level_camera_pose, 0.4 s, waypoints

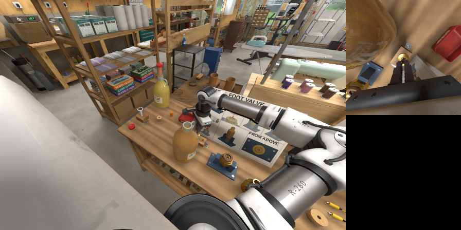R 141 505 405, 0 100 -1, -26 1 97, 7. Base. Camera 611, 0 70 72, 100 0 0
R535626351500600499474501597007 B500500500

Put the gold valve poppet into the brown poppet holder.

R535634351500600499474501597030
